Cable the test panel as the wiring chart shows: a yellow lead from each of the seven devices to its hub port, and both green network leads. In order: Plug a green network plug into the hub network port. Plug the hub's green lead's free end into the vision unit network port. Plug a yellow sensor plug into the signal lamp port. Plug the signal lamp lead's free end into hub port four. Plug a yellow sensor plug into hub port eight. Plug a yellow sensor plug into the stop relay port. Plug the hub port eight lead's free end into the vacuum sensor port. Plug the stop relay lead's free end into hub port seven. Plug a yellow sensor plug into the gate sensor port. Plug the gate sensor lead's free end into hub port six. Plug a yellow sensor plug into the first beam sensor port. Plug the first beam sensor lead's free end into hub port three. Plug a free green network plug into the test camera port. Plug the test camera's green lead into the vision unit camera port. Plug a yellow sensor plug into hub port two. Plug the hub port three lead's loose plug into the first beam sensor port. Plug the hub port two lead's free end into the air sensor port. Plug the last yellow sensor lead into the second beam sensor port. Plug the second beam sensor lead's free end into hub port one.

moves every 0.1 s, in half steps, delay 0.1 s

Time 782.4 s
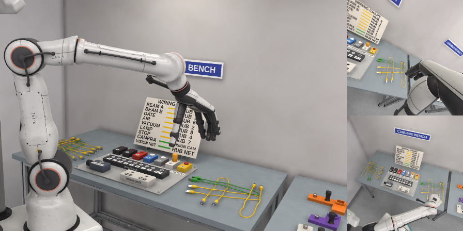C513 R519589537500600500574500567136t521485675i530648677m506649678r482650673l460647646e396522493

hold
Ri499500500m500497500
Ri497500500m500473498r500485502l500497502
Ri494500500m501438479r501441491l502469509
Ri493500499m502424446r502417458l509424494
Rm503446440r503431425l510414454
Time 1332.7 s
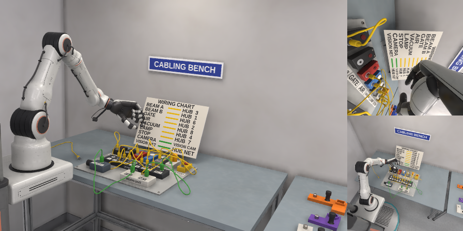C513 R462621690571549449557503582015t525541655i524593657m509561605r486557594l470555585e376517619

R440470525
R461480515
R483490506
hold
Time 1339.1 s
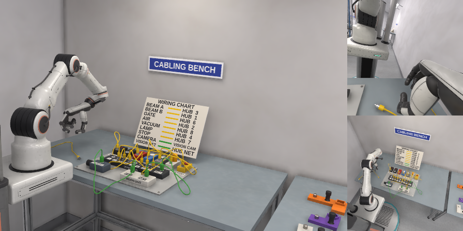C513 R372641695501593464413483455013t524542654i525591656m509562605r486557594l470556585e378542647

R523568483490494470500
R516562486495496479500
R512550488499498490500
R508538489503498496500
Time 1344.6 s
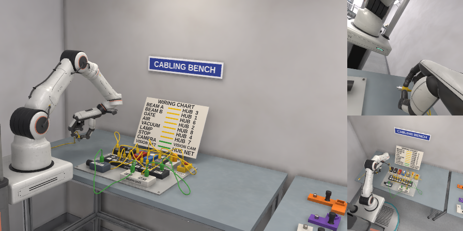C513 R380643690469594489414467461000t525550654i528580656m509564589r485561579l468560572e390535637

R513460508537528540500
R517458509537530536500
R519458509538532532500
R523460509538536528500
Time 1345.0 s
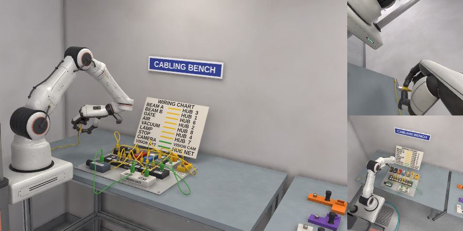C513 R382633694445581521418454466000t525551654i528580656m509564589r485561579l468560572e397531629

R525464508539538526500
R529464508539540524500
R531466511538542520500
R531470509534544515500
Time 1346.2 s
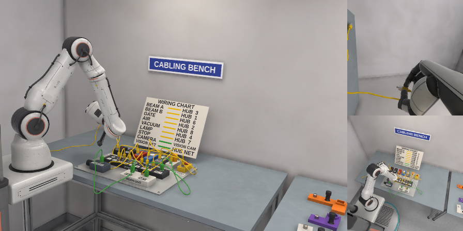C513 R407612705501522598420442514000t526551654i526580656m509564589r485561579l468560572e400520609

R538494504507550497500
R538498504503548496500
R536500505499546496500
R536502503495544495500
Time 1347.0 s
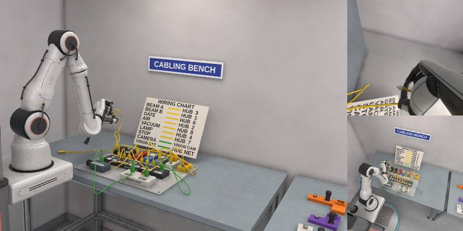C513 R428612707566521572445448565000t526551654i526580656m509564589r485561579l468560572e386514609

R535514499482542501500
R535518499478540501500
R533520499475538502500
R529522498475536506500
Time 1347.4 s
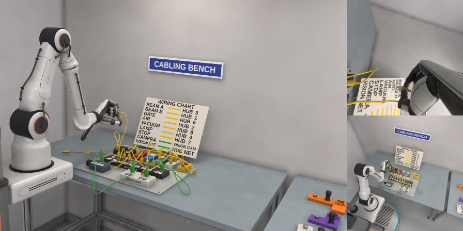C513 R438617705585529545469459586000t526551654i526580656m509564589r485561579l468560572e378512609

R527522498475532508500
R523524497476530509500
R521526495476528511500
R517526494476524511500
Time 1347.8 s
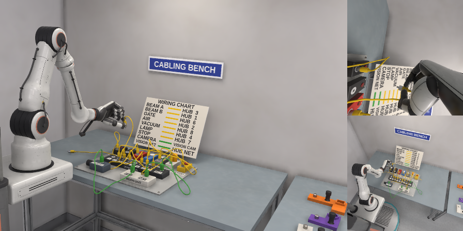C513 R445623702591539516494475597000t526551654i526580656m509564589r485561579l468560572e374512610

R515526494478520513500
R511530496480518513500
R509532495484514510500
R505538497489510508500
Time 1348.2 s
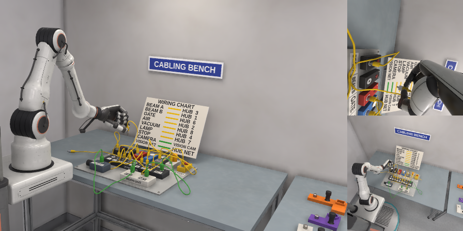C513 R448630699588548493512492599000t526551654i526580656m509564589r485561579l468560572e373513613

R505542497493506505500t503522488i504481489
R502546498495504503500
R500548498t503519491i503484492
R500542500t502514493i502488494m500501498r500501498l500500499
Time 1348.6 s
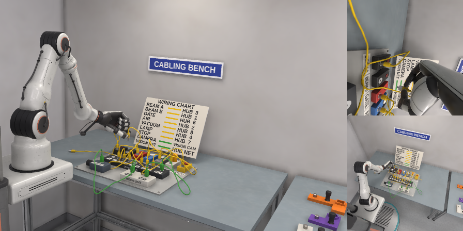C513 R449640698585551484518500598000t526551654i526580656m509564589r485561579l468560572e375517620

R500532498t502511495i502491496
R500522498m500500499r500500499l501500500
R498516498m500499501r500500501
R500506498m500499502
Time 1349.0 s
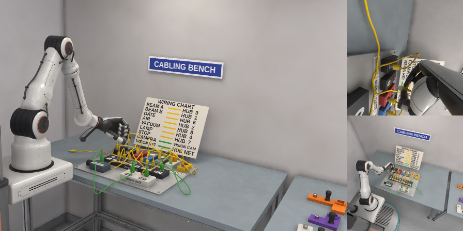C513 R449648698585551484519500598001t526551654i526580657m509565587r485562578l468560571e377521626

hold
hold
hold
hold
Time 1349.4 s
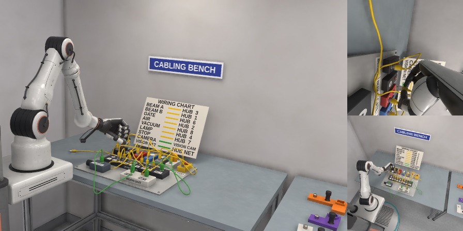C513 R449649699585551484518500598000t526551654i526580657m509564589r486562579l469560571e377522626

R498502498
R498506498502500500500
R500512500
R500514498504500499500
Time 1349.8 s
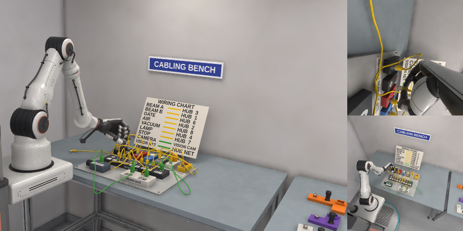C513 R449650699585551485518499598000t526551654i526580657m509564589r486562579l469560571e377522627

R498514498
R498514498t500511495i502489494
R500512500502500500500
R500510498
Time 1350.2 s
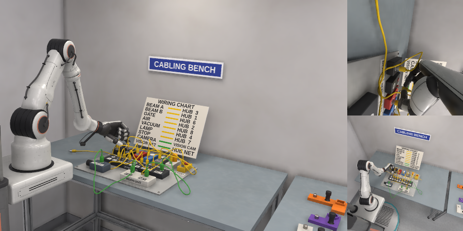C513 R449653699585551485518498598000t526551655i527580657m509564589r486562579l469560571e378525630

R501508496
R500508498
R500506498
R501508496t501512495i501488494
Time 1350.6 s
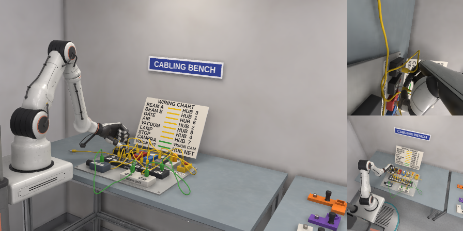C513 R449655699585551486518497598000t525551654i527580657m509564589r486562579l469560571e378526632

R501508496t502515493i502486492l501500501
R503510496t502517492i502484491
R503512496t503519491i504482490
R503514494t504521489i505480488
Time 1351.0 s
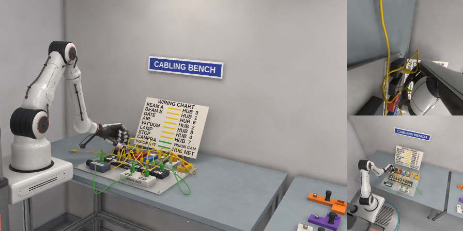C513 R449656699585551486518496598000t523551654i526580656m509564589r486562579l469560572e378527633

R503514494t505523488i505478487
R503516494
R503516494
R503514494
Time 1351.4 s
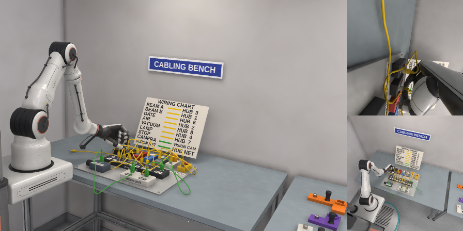C513 R449658699585551486518496598000t523551654i526580656m509564589r486562579l469560572e379528633

hold
hold
Rt505523488
Rt504519490i504482490m500499502r500499501l501499501
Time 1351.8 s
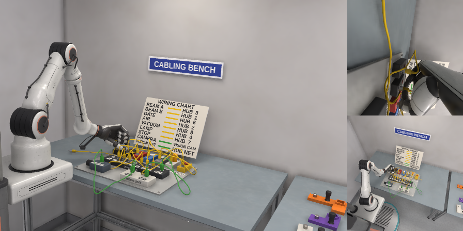C513 R448658699585551486518496598000t523551654i526580656m509564589r486562579l469560572e379528634

Rt503506496i501496496m500499508r500497506l501497504
R503510496t502494501i499508500m500496511r500498508l502495508
Rt502491502i499512501m500499508r500497511l501498507
Rt501489503i498512502m500500504l500499504
R503500496t500494500i499509501m500500503r500498505l500500502
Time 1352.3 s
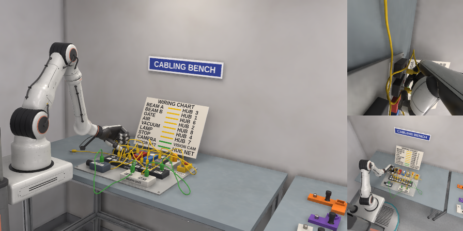C513 R449659699585552486518497598006t524546655i525587656m509561599r486559588l470555579e379528634

Rt500499499m500500506r500500503l500500502
Rr500500502l501500503
R500498498i499500500
R500496498i500499500l501500502
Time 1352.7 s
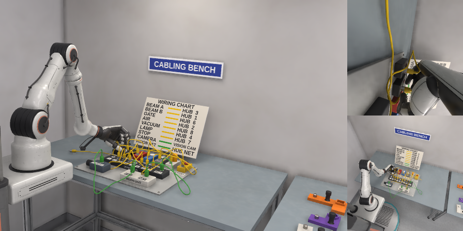C513 R449659699585551486518497598016t524541655i524596657m509561605r486557594l469555583e379528634

R500494498i500498500
Ri500497499l500500501
R496494499i500497499
R490490499
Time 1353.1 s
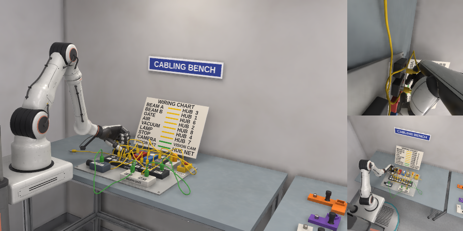C513 R449659699585551486518497598015t524542655i524594657m509561605r486557594l470555584e379528634

R486482500i500498500
R482476501i500498500
R480466501
R482452499
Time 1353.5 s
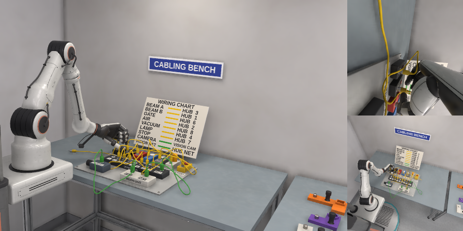C513 R446655700585551486518497598013t524542655i524592656m509561605r486557594l470555585e377526632

R486436500i500501500
R490424501i500501500
R490422501
R486424502
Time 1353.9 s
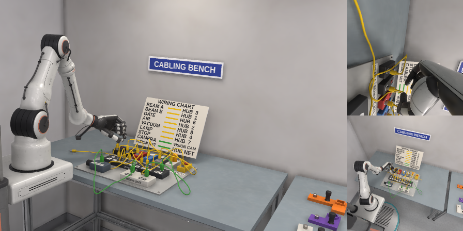C513 R442643700585551486518497598013t524542655i525592656m509561605r486557594l470555585e372519622

R472434512i500499500
R452448525
R434464539
R418476547
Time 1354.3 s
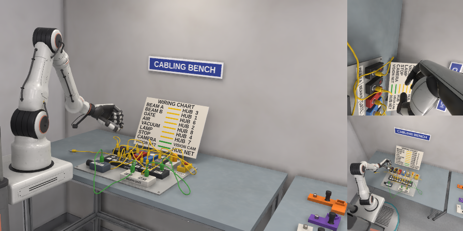C513 R436629703585551486518496598013t524542655i525591656m509561605r486557594l470555585e368513613

R412482550
R412482550
R416482546
R421484545
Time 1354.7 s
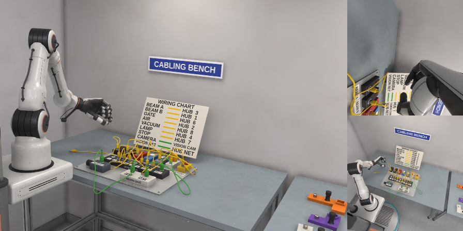C513 R417624714585551486518497598013t524542655i525591656m509561605r486557594l470555585e361515617

R436486535
R458490522
R480494511
R493496503
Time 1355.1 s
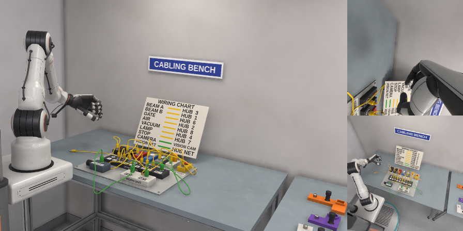C513 R403621722585551486519497598013t524542655i525591656m509561605r486557594l470555585e356517621

hold
hold
hold
hold
R501500496502498500500t500501500i500499500
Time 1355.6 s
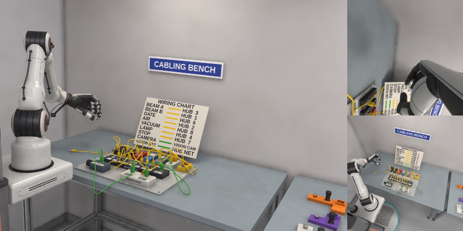C513 R402621723585551486518497598013t524542655i525591656m509561605r486557594l470555585e356517621

R499500496506498501500t500503499i500497499m500500498r500500498l501500499
R499502494512498500500t500501500i500499500m500501500r500500499l501500500
R497502493516496498500
R495506491520494499500r500500501
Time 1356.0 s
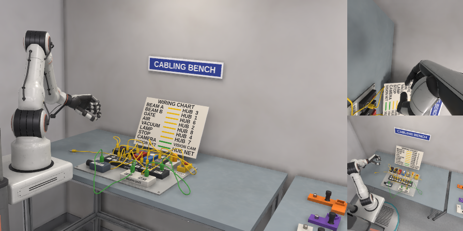C513 R402622723585552490517491598011t524543654i525590656m509562605r486557593l470555584e356517620

R495506491524494502500
R495508491526492502500
R495508491526490502500
R495510491526490504500
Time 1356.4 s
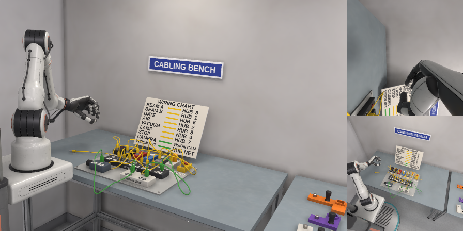C513 R400624722585553505512473596012t524543655i525590656m509562605r486557594l470555585e355516619

R496508489524488503500
R496510489523488505500
R495510491523486507500
R495510491523484507500
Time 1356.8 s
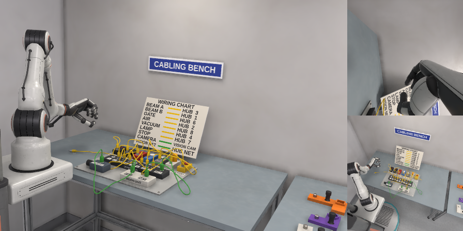C513 R399626722581554522504456590012t524543655i525590656m509562605r486557594l470555585e356516619

R496510489521484509500
R496512489521482511500
R495512491520480513500
R495512491518480515500
